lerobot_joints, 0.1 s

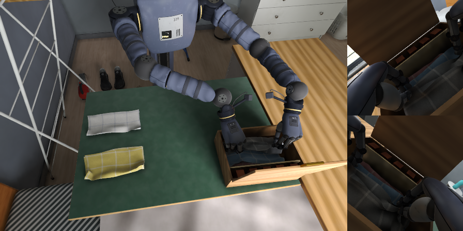R joints 87 -3 -97 51 -131 54 -106, 738 81 71, 19 12 -97, 98 -3 19, 0, tips 16 39 126, 25 51 126, 8 54 127, -10 43 56, -22 42 51. L joints 70 30 -52 49 76 -52 -14, 772 242 73, 13 -19 -97, -91 37 -20, 0, tips 15 -42 123, 23 -56 125, 6 -55 124, -11 -43 56, -22 -42 51. Torso joints 578. Base. Camera 998 -274 799, -55 18 -82, 31 95 0
{"right_j1.pos": 87.0, "right_j2.pos": -2.6, "right_j3.pos": -97.4, "right_j4.pos": 50.8, "right_j5.pos": -130.7, "right_j6.pos": 53.8, "right_j7.pos": -106.1, "right_grip.pos": 0, "right_thumb_x.pos": 15.7, "right_thumb_y.pos": 38.9, "right_thumb_z.pos": 126.0, "right_index_x.pos": 25.1, "right_index_y.pos": 50.9, "right_index_z.pos": 125.9, "right_middle_x.pos": 7.9, "right_middle_y.pos": 54.1, "right_middle_z.pos": 126.8, "right_ring_x.pos": -10.1, "right_ring_y.pos": 42.8, "right_ring_z.pos": 55.5, "right_little_x.pos": -22.1, "right_little_y.pos": 42.1, "right_little_z.pos": 50.8, "left_j1.pos": 69.8, "left_j2.pos": 29.7, "left_j3.pos": -51.9, "left_j4.pos": 49.1, "left_j5.pos": 76.4, "left_j6.pos": -52.0, "left_j7.pos": -14.2, "left_grip.pos": 0, "left_thumb_x.pos": 15.5, "left_thumb_y.pos": -41.6, "left_thumb_z.pos": 122.5, "left_index_x.pos": 23.1, "left_index_y.pos": -56.3, "left_index_z.pos": 124.7, "left_middle_x.pos": 5.6, "left_middle_y.pos": -55.2, "left_middle_z.pos": 124.2, "left_ring_x.pos": -10.5, "left_ring_y.pos": -43.2, "left_ring_z.pos": 56.0, "left_little_x.pos": -21.9, "left_little_y.pos": -41.5, "left_little_z.pos": 51.2, "t1.pos": 577.7, "forward.pos": 0.0, "left.pos": 0.0, "turn_left.pos": 0.0}

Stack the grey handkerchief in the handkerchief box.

{"right_j1.pos": 86.0, "right_j2.pos": -3.3, "right_j3.pos": -98.2, "right_j4.pos": 48.4, "right_j5.pos": -132.5, "right_j6.pos": 51.4, "right_j7.pos": -105.5, "right_grip.pos": 0, "right_thumb_x.pos": 17.2, "right_thumb_y.pos": 65.0, "right_thumb_z.pos": 116.0, "right_index_x.pos": 21.0, "right_index_y.pos": 39.3, "right_index_z.pos": 121.3, "right_middle_x.pos": 5.0, "right_middle_y.pos": 41.1, "right_middle_z.pos": 120.6, "right_ring_x.pos": -10.7, "right_ring_y.pos": 42.4, "right_ring_z.pos": 56.0, "right_little_x.pos": -21.7, "right_little_y.pos": 42.1, "right_little_z.pos": 50.8, "left_j1.pos": 69.2, "left_j2.pos": 28.1, "left_j3.pos": -51.2, "left_j4.pos": 46.2, "left_j5.pos": 76.9, "left_j6.pos": -49.5, "left_j7.pos": -16.8, "left_grip.pos": 0, "left_thumb_x.pos": 17.2, "left_thumb_y.pos": -54.9, "left_thumb_z.pos": 117.4, "left_index_x.pos": 22.3, "left_index_y.pos": -48.8, "left_index_z.pos": 122.0, "left_middle_x.pos": 5.4, "left_middle_y.pos": -48.5, "left_middle_z.pos": 121.1, "left_ring_x.pos": -10.7, "left_ring_y.pos": -43.4, "left_ring_z.pos": 55.7, "left_little_x.pos": -21.4, "left_little_y.pos": -41.5, "left_little_z.pos": 51.2, "t1.pos": 577.7, "forward.pos": 0.1, "left.pos": 0.0, "turn_left.pos": 0.0}
